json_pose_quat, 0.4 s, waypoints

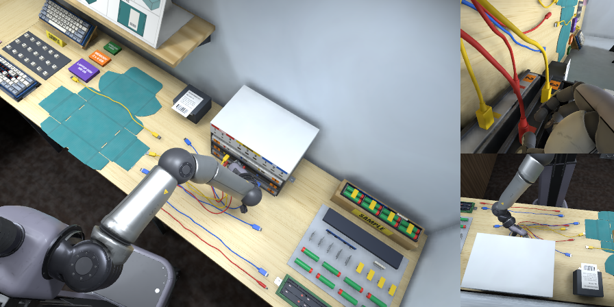R 553 -350 82, 69 -16 -71, 22 98 0, 9, tips 15 24 90, 15 54 92, 6 37 61, -8 34 55. Base. Camera 81 -431 1130, 44 12 -89, 36 -93 5
{"arm": {"position": [0.553, -0.350, 0.082], "rotation": [0.379, 0.100, 0.919, -0.043], "gripper": 0.009, "thumb": [0.015, 0.024, 0.090], "index": [0.015, 0.054, 0.092], "middle": [0.006, 0.037, 0.061], "ring": [-0.008, 0.034, 0.055]}, "base": [0.000, 0.000, 0.000]}

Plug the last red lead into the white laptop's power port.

{"arm": {"position": [0.525, -0.355, 0.103], "rotation": [0.370, 0.127, 0.919, -0.053], "gripper": 0.011, "thumb": [0.014, 0.022, 0.090], "index": [0.014, 0.056, 0.092], "ring": [-0.008, 0.034, 0.056]}}
